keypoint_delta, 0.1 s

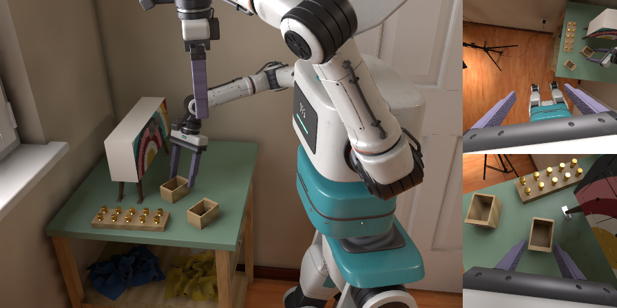R -197 823 1283, -22 94 -27, -78 0 63, 74. L -76 355 860, 0 100 0, -11 0 99, 128. Base. Camera 1630, -2 49 87, 100 4 0

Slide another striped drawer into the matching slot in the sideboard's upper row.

R499512499471502527533502477 B500500500
